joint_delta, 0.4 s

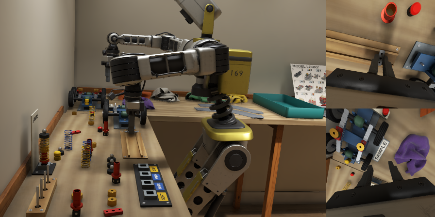R joints 112 74 -111 88 -84 90 -124, 430 -459 151, 0 0 -100, -68 -73 0, 44. L joints 82 22 -101 118 -104 81 -77, 310 34 23, 0 0 -100, 9 -100 0, 13. Torso joints 372. Base. Camera 291 1311 384, -8 -98 -21, -100 6 7

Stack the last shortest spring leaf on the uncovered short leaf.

L523422557460552546685487 B500500500
